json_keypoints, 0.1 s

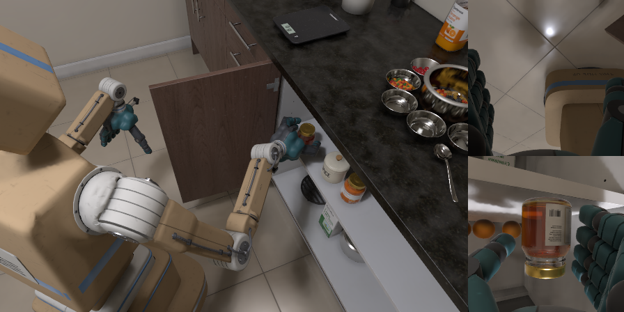R 729 -439 588, 84 -30 -46, 33 94 -1, 82, tips 0 -56 181, 43 52 184, 14 52 184, -14 52 184, -43 52 184. L 504 241 494, -12 0 -99, 0 -100 0, 156, tips 0 97 180, 43 -93 183, 14 -93 183, -14 -93 183, -43 -93 183. Camera -110 -536 1543, 55 26 -80, 40 -92 -2
{"right": {"points": [628.1, -403.6, 642.8, 712.0, -487.2, 588.4, 745.4, -391.1, 587.4], "thumb": [0.0, -55.9, 180.8], "index": [42.7, 51.6, 183.8], "middle": [14.2, 51.6, 183.8], "ring": [-14.2, 51.6, 183.8], "little": [-42.7, 51.6, 183.8]}, "left": {"points": [517.9, 241.6, 612.7, 503.5, 153.3, 493.6, 503.6, 329.7, 493.5], "thumb": [0.0, 96.6, 180.2], "index": [42.7, -93.4, 183.4], "middle": [14.2, -93.4, 183.4], "ring": [-14.2, -93.4, 183.4], "little": [-42.7, -93.4, 183.4]}}

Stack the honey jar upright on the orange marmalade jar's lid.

{"right": {"points": [628.1, -403.8, 642.8, 713.4, -483.4, 588.3, 744.0, -395.1, 587.4], "thumb": [0.0, -51.9, 180.8], "index": [42.7, 46.6, 183.8], "middle": [14.2, 46.6, 183.8], "ring": [-14.2, 46.6, 183.8], "little": [-42.7, 46.6, 183.8]}, "left": {"points": [517.9, 241.5, 612.8, 503.4, 153.3, 493.7, 503.6, 329.7, 493.6]}}
